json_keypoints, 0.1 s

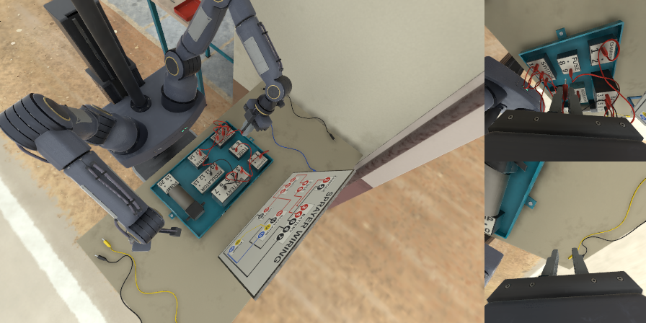R 434 -328 128, -25 -26 -93, 71 -70 0, 26. L 421 176 154, -17 -43 -88, 93 -36 0, 10. Base. Camera 689 -186 946, -22 31 -93, 73 68 5
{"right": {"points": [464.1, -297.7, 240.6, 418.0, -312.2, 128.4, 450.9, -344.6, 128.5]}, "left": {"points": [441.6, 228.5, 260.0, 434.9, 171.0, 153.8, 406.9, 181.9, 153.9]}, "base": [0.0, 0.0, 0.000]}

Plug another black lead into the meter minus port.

{"right": {"points": [469.5, -321.9, 226.1, 411.8, -338.2, 119.7, 440.5, -374.3, 119.6]}, "left": {"points": [443.6, 237.9, 232.2, 431.7, 170.6, 133.0, 412.6, 176.9, 133.0]}, "base": [0.0, 0.1, 0.000]}
